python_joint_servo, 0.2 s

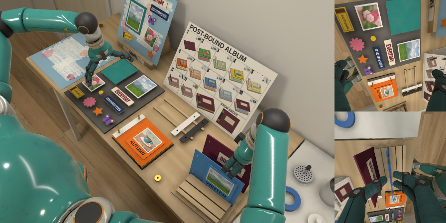R joints 111 94 -70 94 117 -101 -148, 469 -367 199, -12 17 -98, -99 4 13, 12, tips 0 -15 145, 12 14 147, -12 14 147. L joints 120 83 -78 112 -77 82 38, 504 223 171, 16 -10 -98, 93 -31 18, 126, tips 0 94 133, 12 -93 134, -12 -93 134. Torso joints 387. Base. Camera 46 -483 963, 46 41 -79, 67 -74 1
right.servo_j([1.945, 1.645, -1.226, 1.638, 2.040, -1.763, -2.575])
right.gripper.move(0.012)
right.move_thumb(0.000, -0.015, 0.145)
right.move_index(0.012, 0.014, 0.147)
right.move_middle(-0.012, 0.014, 0.147)
left.servo_j([2.096, 1.448, -1.356, 1.952, -1.342, 1.434, 0.656])
left.gripper.move(0.126)
left.move_thumb(0.000, 0.094, 0.133)
left.move_index(0.012, -0.093, 0.134)
left.move_middle(-0.012, -0.093, 0.134)
torso.move(0.387)
base.move(0.000, 0.000, 0.000)

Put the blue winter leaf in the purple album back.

right.servo_j([1.923, 1.654, -1.224, 1.614, 2.031, -1.764, -2.667])
right.move_thumb(0.000, -0.016, 0.145)
